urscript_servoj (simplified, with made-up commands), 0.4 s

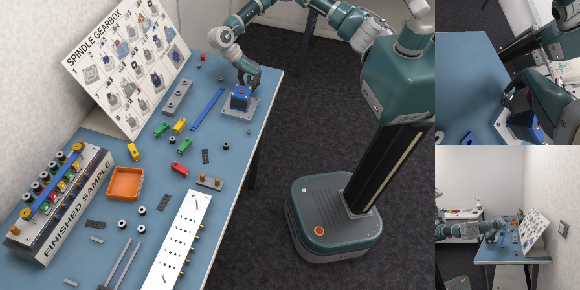R joints 110 53 -122 93 -43 93 37, 438 -211 34, 4 26 -96, -98 18 1, 4, tips 15 33 124, 16 60 125, 6 44 68, -10 41 61, -21 40 55. Torso joints 602. Base. Camera 713 699 915, -11 -60 -79, -99 17 0
servoj([1.9266, 0.9234, -2.1229, 1.6247, -0.7479, 1.6313, 0.6378])
rq_move(245)
set_thumb([0.015, 0.033, 0.124])
set_index([0.016, 0.060, 0.125])
set_middle([0.006, 0.044, 0.068])
set_ring([-0.010, 0.041, 0.061])
set_little([-0.021, 0.040, 0.055])
set_torso([0.602])
set_base([0.000, 0.000, 0.0000])

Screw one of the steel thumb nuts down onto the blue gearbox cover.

servoj([1.9476, 1.0251, -2.1360, 1.6537, -0.7738, 1.6508, 0.6449])
rq_move(254)
set_thumb([0.015, 0.036, 0.123])
set_index([0.016, 0.056, 0.124])
